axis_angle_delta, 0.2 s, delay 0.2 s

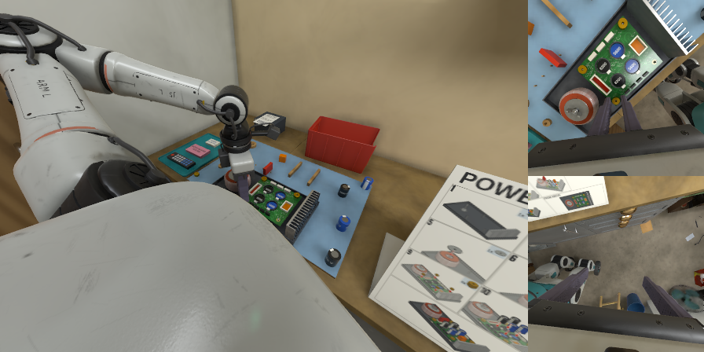R 275 -416 217, 0 0 -100, 0 -100 0, 128. L 251 396 55, 1 0 -100, -28 -96 0, 23. Base. Head 58 42. Camera 115 70 441, 40 63 -67, 84 -54 0

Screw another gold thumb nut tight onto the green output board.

right position: 0.0 0.0 0.0
left position: 0.0 0.0 0.2; rotation: -0.01 0.00 1.00 29.2
base: 0.0 0.0 0.0
head: -0.1 0.0
